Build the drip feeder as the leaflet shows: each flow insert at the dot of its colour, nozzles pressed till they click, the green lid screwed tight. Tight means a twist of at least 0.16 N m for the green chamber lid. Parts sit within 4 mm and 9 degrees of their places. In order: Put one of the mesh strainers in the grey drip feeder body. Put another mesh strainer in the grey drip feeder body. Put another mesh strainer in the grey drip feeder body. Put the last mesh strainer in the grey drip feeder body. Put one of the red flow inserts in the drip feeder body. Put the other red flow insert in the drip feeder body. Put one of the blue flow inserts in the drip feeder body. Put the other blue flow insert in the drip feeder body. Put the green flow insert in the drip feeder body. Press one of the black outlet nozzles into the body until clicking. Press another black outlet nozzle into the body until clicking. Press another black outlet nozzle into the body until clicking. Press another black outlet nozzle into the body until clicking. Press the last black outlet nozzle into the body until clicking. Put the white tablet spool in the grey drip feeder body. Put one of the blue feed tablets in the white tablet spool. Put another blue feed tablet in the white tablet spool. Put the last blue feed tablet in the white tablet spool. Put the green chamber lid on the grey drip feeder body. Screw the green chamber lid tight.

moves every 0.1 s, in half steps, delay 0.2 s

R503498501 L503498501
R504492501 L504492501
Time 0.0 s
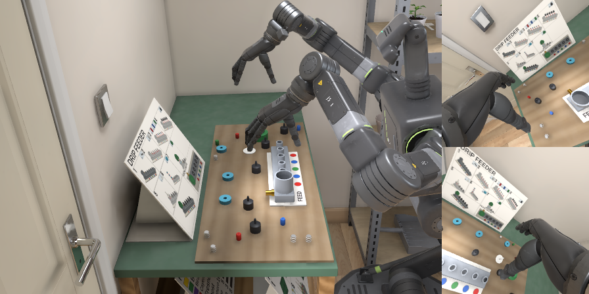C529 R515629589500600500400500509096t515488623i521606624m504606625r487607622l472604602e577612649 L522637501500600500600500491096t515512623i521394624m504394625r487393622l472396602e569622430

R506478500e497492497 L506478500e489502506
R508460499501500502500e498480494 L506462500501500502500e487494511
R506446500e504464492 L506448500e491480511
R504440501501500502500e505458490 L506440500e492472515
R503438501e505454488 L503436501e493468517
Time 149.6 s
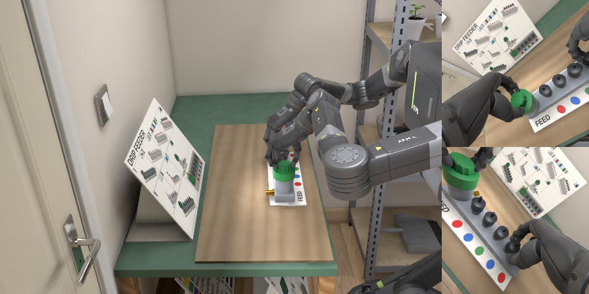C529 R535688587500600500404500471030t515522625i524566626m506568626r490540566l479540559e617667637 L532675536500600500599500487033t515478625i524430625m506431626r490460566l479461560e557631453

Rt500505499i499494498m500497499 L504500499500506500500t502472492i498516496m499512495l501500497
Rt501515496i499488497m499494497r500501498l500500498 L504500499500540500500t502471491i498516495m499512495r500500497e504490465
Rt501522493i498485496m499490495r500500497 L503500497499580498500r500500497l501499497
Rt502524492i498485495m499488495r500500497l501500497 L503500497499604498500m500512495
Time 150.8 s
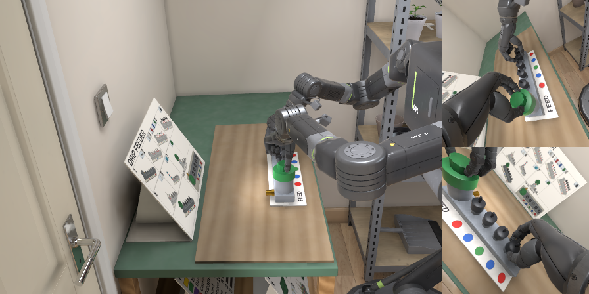C529 R535688587500600500404500471022t516527624i524564626m507565625r490540559l479540554e618667637 L532675536500600500514500401030t515476624i524432626m506431625r490460557l479460552e559621438

Rt501526491r500501499l500501498 L501500497500606500500
L501500497500608500500e483506596
L501500497500608500500t502474492r500498499
R502496499r499501499 L501500497500608500500
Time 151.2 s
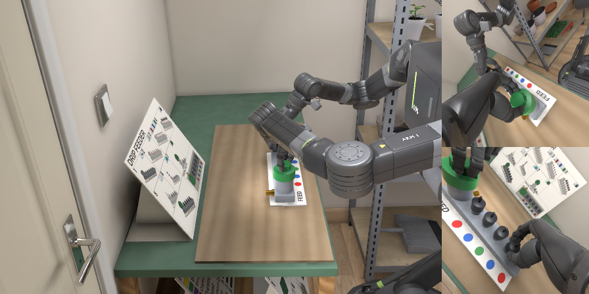C529 R535688587500600500404500471022t516527624i524564626m507565625r490541557l478541551e618667637 L532675536500600500449500414030t515476624i524431626m506431625r490459556l478459551e557627449

L501500497500608500500e497474621
L501500497498598501500e504464610
L501500497498560501500
L501500497500526500500
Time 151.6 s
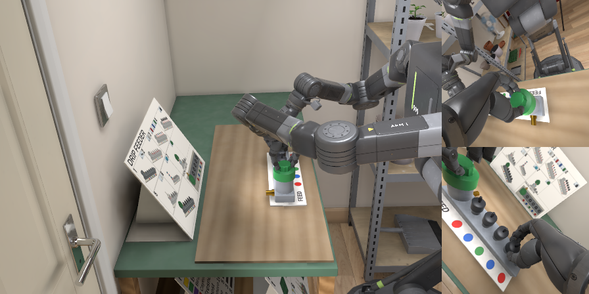C529 R535688587500600500404500471022t516527624i524564626m507565625r490542556l478542551e617667637 L532675536500600500405501468030t515476624i524432626m506432625r490457555l478459551e555625470

hold
hold
L501500497498498501500t501476493i498515496m500511496
Lt500489498i499507499m500505499
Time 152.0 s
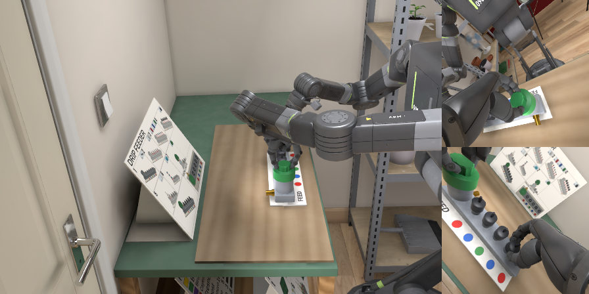C529 R535688587500600500404500471022t516527624i524563626m507565625r490542556l478542551e617667637 L532675536501600501401501486030t515476624i524432626m506432625r490457555l478459551e555622478

L501500496499496503500t500501500i500499500m500499500
L501500496501492502500i500499500
L499500496501458502500t500501500i500498500m500498500
L501500497500422500500t501502500i500498500m500498500e494508416
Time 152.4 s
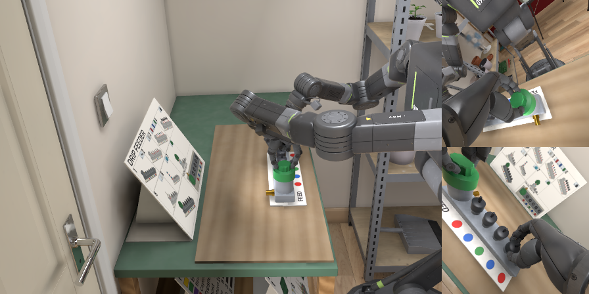C529 R535688587500600500404500471022t516527624i524564626m507565625r490542556l478542551e617667637 L532675536500600500401500484033t515478624i524430626m506430625r490457555l478459551e555622478

L501498496500396500500t501504500i500496500m500497500
L501498497500388500500t500508500i499490500m500491500r500502504l500501504
L502498499500384500500i499490499m500491500r500501503l500501503e511496385
L502498499502384499500t500504500i499491499m500494500r500502507l501502506
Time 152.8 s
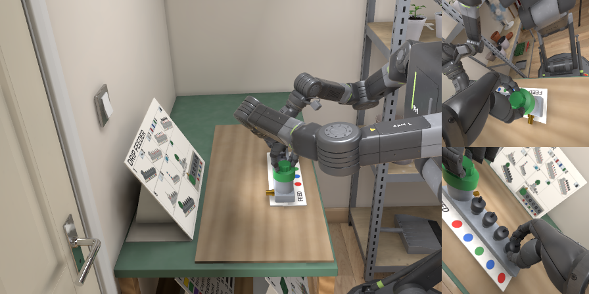C529 R535688587500600500404500471022t516527624i524563626m507565625r490542556l478542551e617667637 L532676536500600499421500438039t516481624i525427626m506426625r490457556l478459551e555623465

L502496499503394501500t500501500i500497499m501498500r500501504l500500503e516466413
L502496499503402501500i500501500l500500503e513444437
L504496499502412499500i500503500m500501500r500500502l500500502
L504496499502418499500m500502500r500500502
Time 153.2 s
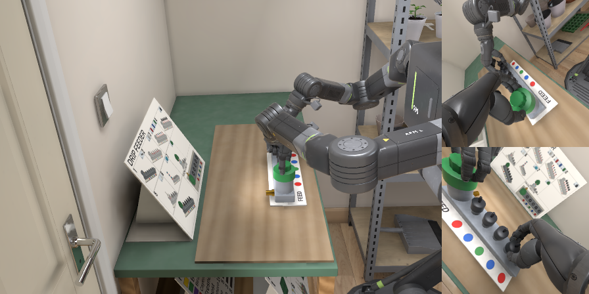C529 R535688587500600500404500471022t516527624i524563626m507565625r490542556l478542551e617667637 L532676536500600499483499401053t515486624i524418625m506419625r490459562l478460556e557621445

L504498499502424499500r500500502
L504498499500424500500m500501500r500500502l501500501e501492497
L502498499500418500500e497528505
L500498500500410500500
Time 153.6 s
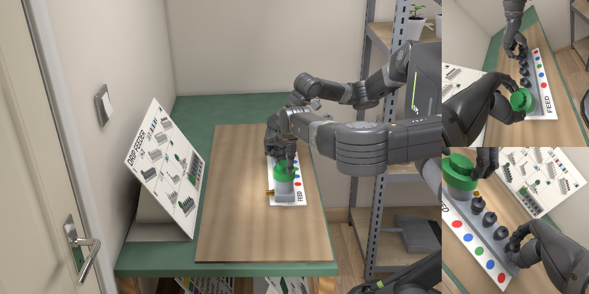C529 R535688587500600500404500471022t516527624i524563626m507565625r490542556l478542551e617667637 L532676536500600500536500407051t515486624i524420625m506421625r490459564l478460558e559609439

L497498499501400502500r500500501l500501501
L500498500501392502500
L500496500500386500500e481512584
L500496500500386500500
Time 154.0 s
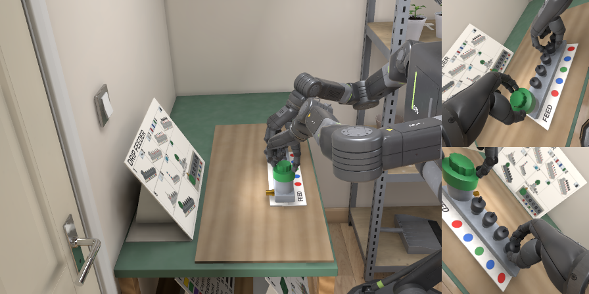C529 R535688587500600500404500471022t516527624i524563626m507565625r490542556l478542551e617667637 L532676536500600500583500444051t515486624i524420625m506421625r490460566l479461559e558613442

L500498500498384501500
L504500499498386501500e494520605
L504498499497384499500e500500603
L503498497497384499500e505498599
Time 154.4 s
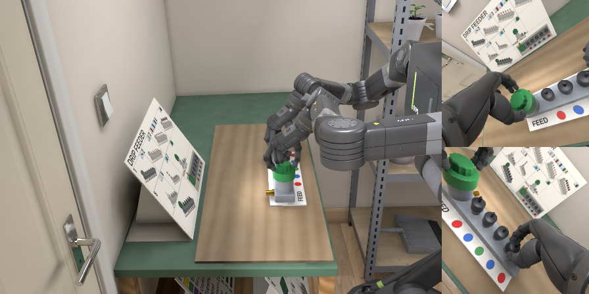C529 R535688587500600500404500471022t516527624i524563626m507565625r490542556l478542551e617667637 L532675536500600501599500516051t515486624i524420625m506421625r490460566l479461560e554617458

L501498497498386501500
L504500499498386501500e513498586
L504498499500386500500e515472579
L501494497500390500500e516458570
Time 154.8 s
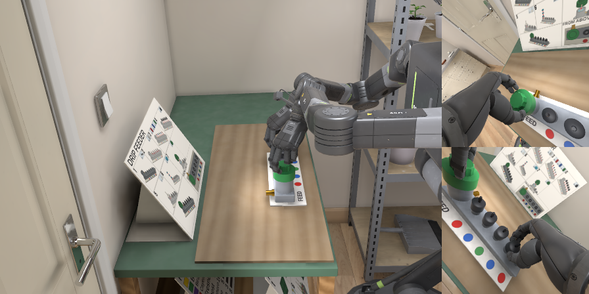C529 R535688587500600500404500471022t516527624i524564626m507565625r490542556l478542551e617667637 L532676536500600500560500580051t515486624i524420625m506421625r490460566l479461560e555618477

L501496497500416500500e514474550
L501496497500444500500
L502498499500464500500e508494518
Rt500527491i498484495r500501500 L504500499500470500500e507482523
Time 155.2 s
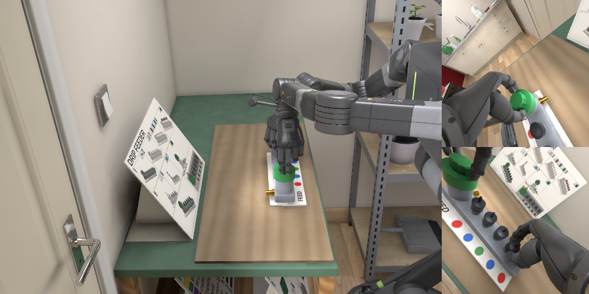C529 R535688587500600500404500471022t516527624i524563626m507565625r490542556l478542551e617667637 L532675536500600500500500600051t515486624i524420625m506421625r490460566l479461560e558613490

L504500499500472500500e518434536
L503498497500470500500e524424543
L501494497500468500500e529432550
L501496497502474499500e524462534
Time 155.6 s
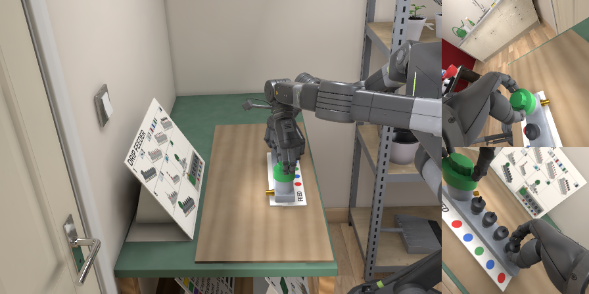C529 R535688587500600500404500471022t516527624i525563626m507565625r490543556l478542551e617667637 L532676536500600499479501598051t515486624i524420625m506421625r490460566l479461560e559608494

hold
hold
hold
hold
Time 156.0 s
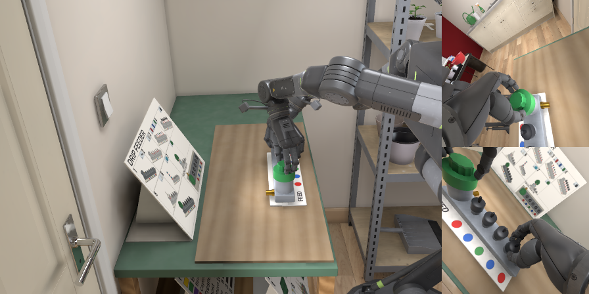C529 R535688587500600500404500471022t516527624i525563626m507565625r490543556l478542551e617667637 L532675536500600500465500594051t515486624i524420625m506421625r490460566l479461560e564599501

hold
L504498499
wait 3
L502498499500498500500t500495500i500504500m500505500e507496508
L502498499500496500500e507496510
Lt500495500i500504500m500505500
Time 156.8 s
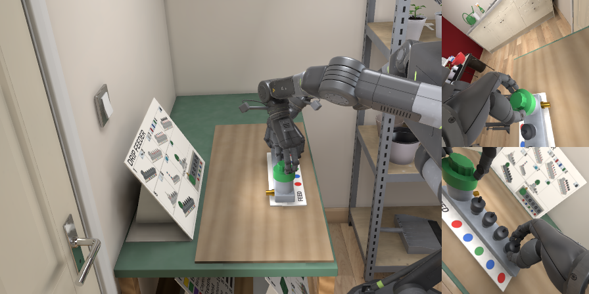C529 R535688587500600500404500471022t516527624i525563626m507565625r490543556l478542551e617667637 L532675536500600500466500594051t515486624i524420625m506421625r490460566l479461560e563599501

Lt500496500i500504500m500505500
L503496497t500496500i500504500m500505500
Lt500496500i500504500m500505500
Lt499500500i500504500m500505500
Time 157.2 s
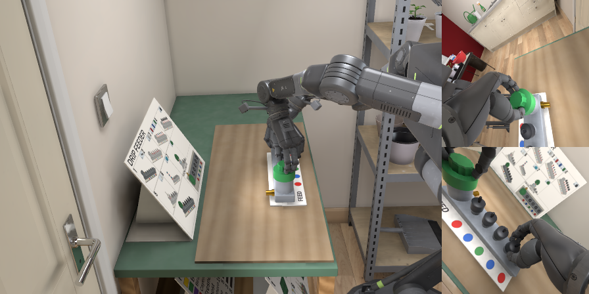C529 R535688587500600500404500471022t516527624i525563626m507565625r490543556l478542551e617668637 L532675536500600500464500593040t515481624i524425625m506427625r490460566l479461560e564598502

L501498497500508500500t500501500m500501500
L503498497500544500500i500503501e492496482
L503500497500584500500i500503501m500499500e479502454
L503500497500608500500i500504500e468512435
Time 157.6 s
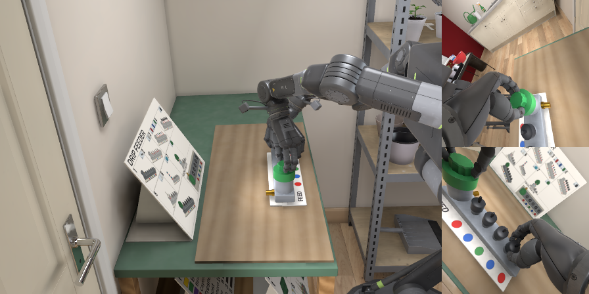C529 R535688587500600500404500471022t516527624i525563626m507565625r490543556l478542551e617668637 L532675536500600500465500594035t515480625i524430625m506431626r490460566l479461560e564598502

L502500499502614499500t500493499i500503499m500503499e469524424
L503500501502614499500t500481496i499507498m500509497r500500497l501499498e467540418
L502500499503614501500t501472492i498512496m499513495e469552405
L502498499501614502500t501472491i498515495m499513495r500500497l501500497e475560403
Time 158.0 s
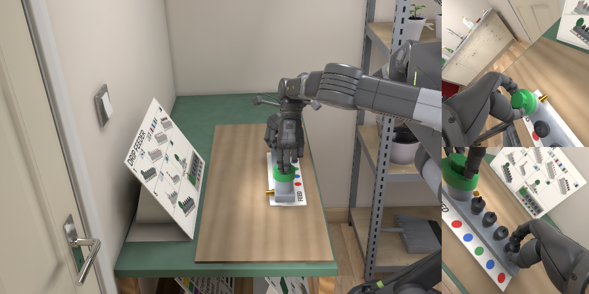C529 R535688587500600500404500471022t516527624i525563626m507565625r490543556l478542551e617667637 L533676536501600500527500596035t516481624i524432626m506430625r490460566l479461560e559599491

L502498499501614502500t502472492i498516495m499514495r500500497l500500497e484540398
L502498499501614502500t501473492r500500497
L502498499502614499500r500500497l500500498
L502498499500612500500r500500497l501499498
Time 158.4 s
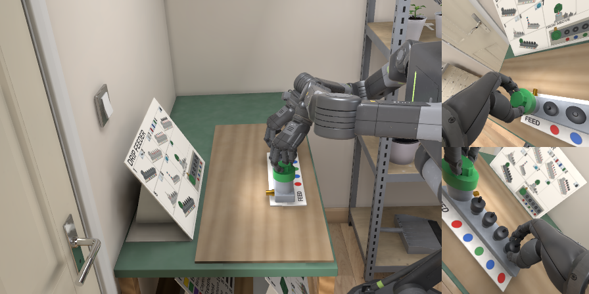C529 R535688587500600500404500471022t516526624i525563626m507565625r490543556l478542551e617667637 L532676536500600500586500551030t516477624i523431625m505432625r490460563l479461556e555609472

L504498499500614500500
L503498497500614500500r500499497l500499498e515492411
L503498497502612499500
Rt501527490i496484494m499488495 L505498496502600499500e516486445
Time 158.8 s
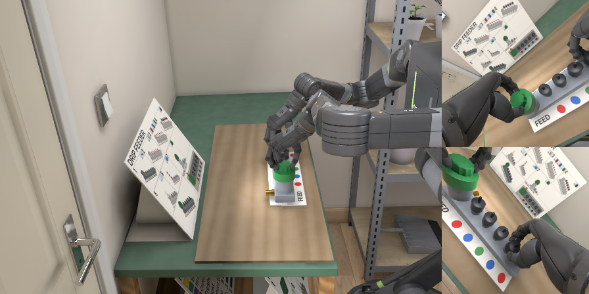C529 R535688587500600500404500471022t516526624i525563626m507565625r490543556l478542551e617667637 L532676536500600500598500478030t515477624i523431625m505432625r490460559l479460554e555607453

L505500496502588499500r499499499l500499498
L505500496500580500500
L503498497499574498500
L503498497499570498500r500499499
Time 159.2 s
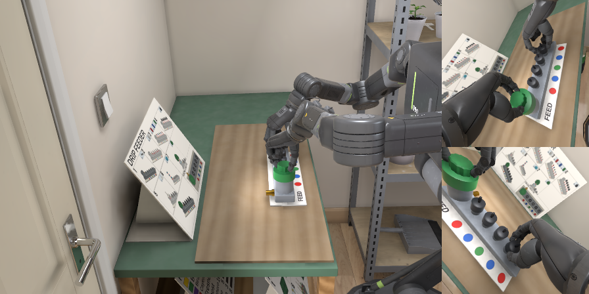C529 R535688587500600500404500471022t516526624i524563626m507565625r490543556l478542551e617667637 L532676536500600500562500422030t515476624i523431625m505432625r490459557l479459552e558605442

L503498497501570497500e497556497
L503498497499576498500
L503498495499584498500
L503498497499592498500
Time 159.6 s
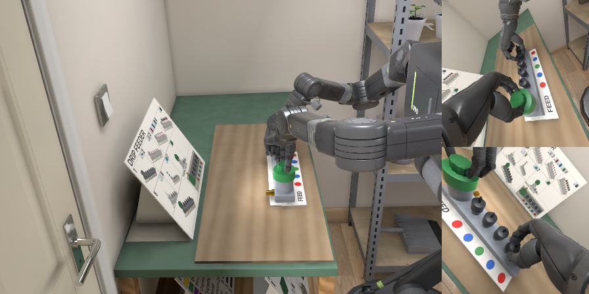C529 R535688587500600500404500471022t516527624i524563626m506565625r490543556l478542551e617667637 L532676536499600500519500402030t515477624i523431625m505432625r490458556l478458551e558609440

L503500495499602498500
L503500495499610498500e484526593
L503498495499614498500
L503498495497614499500
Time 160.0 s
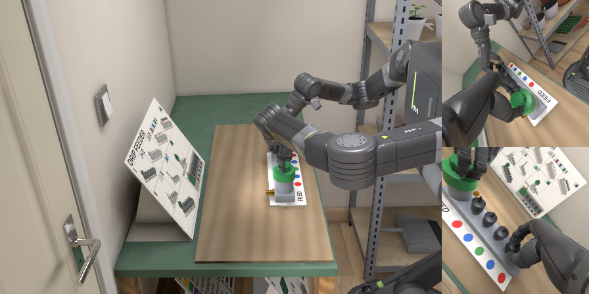C529 R535688587500600500404500471022t516527624i524563626m506565625r490543556l478542551e617667637 L532676536499600500460500408030t515476624i523431625m505432625r490458556l478458551e556621448

L503500495497614499500e500494630
L503498495498600501500
L503498497500560500500
hold
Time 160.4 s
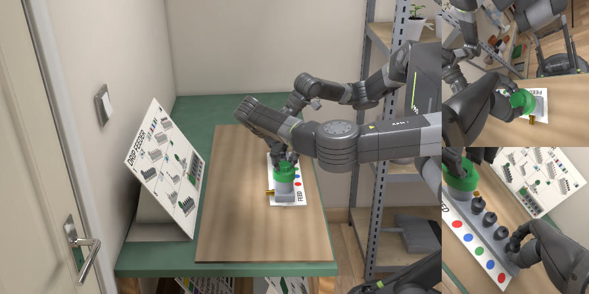C529 R535688587500600500404500471022t516527624i524563626m506565625r490543556l478542551e617667637 L532676536500600500408500460030t514476624i523431625m505432625r490458556l478458551e555622469

L503498495500504500500
hold
hold
L501498497498498501500t503477493i499514496m500513495
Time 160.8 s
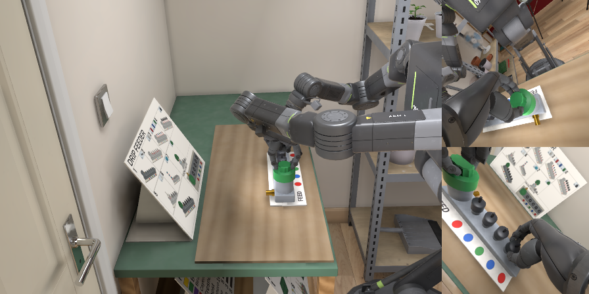C529 R535688587500600500404500471022t516527624i524563626m506565625r490543556l478542551e617667637 L533676536500600501401500486030t514477624i523431625m505432625r490458556l478458551e555621478

L501498497498496501500t501490498i500506499m500505498
Lt500501500i500499500m500499500
L503498497500490500500t500501500
L501498497500458500500t500501500i499498500m500499500
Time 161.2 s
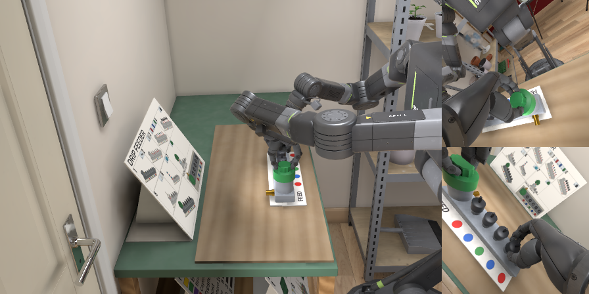C529 R535688587500600500404500471022t516527624i524563626m506565625r490543556l478542551e617667637 L533676536500600500401500485031t513477624i524431625m505431625r490458556l478458551e555621478

L501500497500420500500t501502500i500498500m500498500e493506414
L501498497501394502500t501504500i500495500m500495500
L501498497503386501500t501508500i500490500m500491500r500502503l500501501e504498377
L503498501503384501500t501506500i500489500m501491500r500502506l500502505
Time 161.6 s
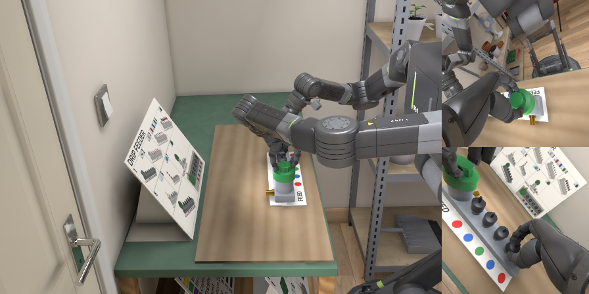C529 R535688587500600500404500471022t516527624i524563626m506565625r490543556l478542551e617667637 L532676536500600499411499454037t514480624i523428625m505428625r490458556l478458551e555622470

L504498501502384499500m501492500r500501505l500501504
L504498501502394499500i501498500m501495500r500500503l501501506e515464417
L504498499502402499500i501503500m501497500r500500502e513436441
L502496499502412499500m501500500r500500502l501501504
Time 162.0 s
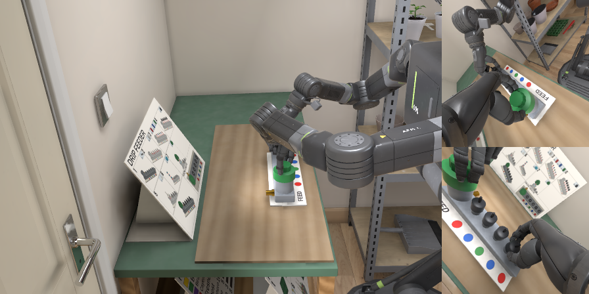C529 R535688587500600500404500471022t515527624i524563626m506565625r490543556l478542551e618667637 L532676536500600499467499406054t515486624i523417625m506418625r490459561l478460555e556621449

L504496501503422501500m500503500r500500502l500500502e508418487
L504496501502430499500t500499500m499504500r500500502e506432500
L504496501502432499500r500500502e503472501
L504498499500426500500r500500502e499526496
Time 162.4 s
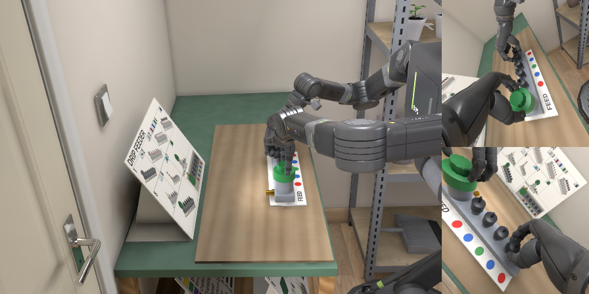C529 R535688587500600500404500471022t515527624i524563626m506565625r490543556l478542551e617667637 L532676536500600499523499403052t515486624i524420625m507418625r490459564l479461559e558608441

L502500499500418500500e495570497
L497498497500408500500
L497498499501398502500
L499498498501390502500
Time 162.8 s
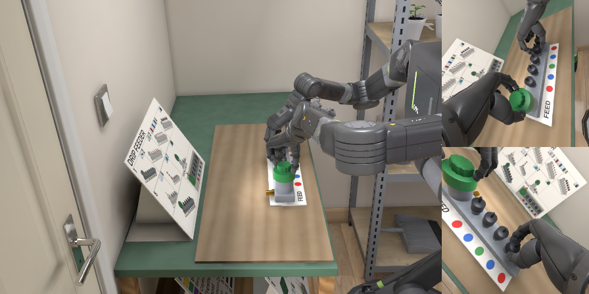C529 R535688587500600500404500471022t515527624i524563626m506565625r490543556l478542551e618667637 L533676536501600500567499425050t515486624i524420625m506421625r490459566l479461559e558609440

L501498502500386500500
L500498500500384500500e484516602
L502498499498386501500e489502611
L502498499498384501500
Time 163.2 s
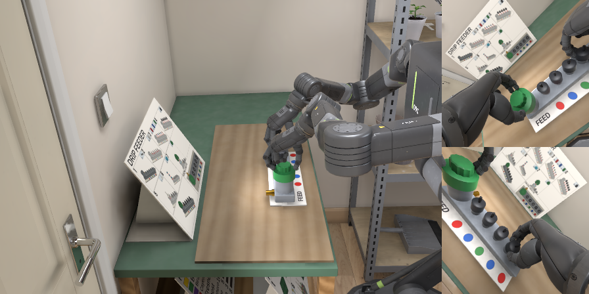C529 R535688587500600500404500471022t515527624i524563626m506565625r490543556l478542551e618667637 L532676536500600501599500487050t515486624i524420625m506421625r490459566l479461559e556616451

L502496499497384499500e503506600
L503498497499384498500
L503498497497386499500e511506587
L504500499497386499500e514484584
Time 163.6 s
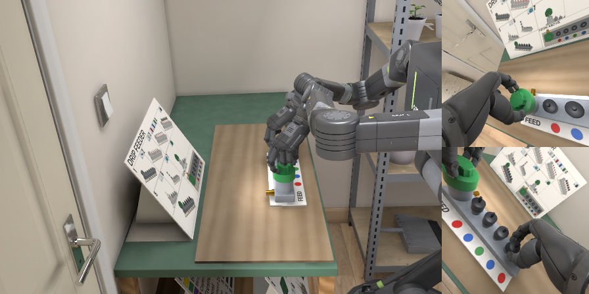C529 R535688587500600500404500471022t515527624i524563626m506565625r490543556l478542551e617667637 L532676536500600501581500559050t515486624i524420625m506421625r490459566l479461559e554618470

Rt500527490 L502496499498388501500e516462577
L502494499501402502500e515466560
L501496497501432502500
L501498497500460500500e507490523
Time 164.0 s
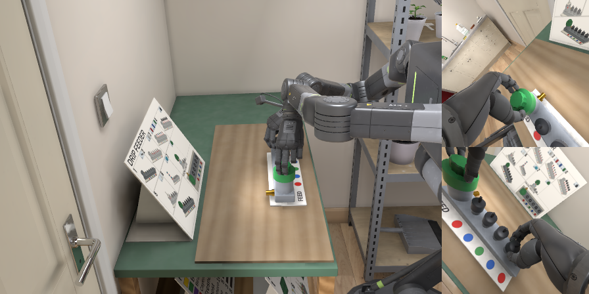C529 R535688587500600500404500471022t515527624i524563626m506565625r490543556l478542551e617667637 L533676536500600500518500598050t515486624i524420625m506421625r490459566l479461559e557616486

L501500497500474500500
L502498499500478500500e506492511
L507500502499480498500e510466526
L504498499500478500500e522422541
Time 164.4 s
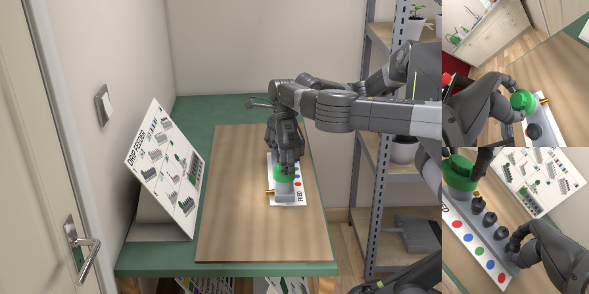C529 R535688587500600500404500471022t515527624i524563626m506565625r490543556l478542551e617667637 L532676536500600500489500599050t515486624i524420625m506421625r490459566l479461559e558613492

L501496496501476502500e525420545
L499494496503474501500e521448533
Re499498503 L501498497502476499500e517474528
hold
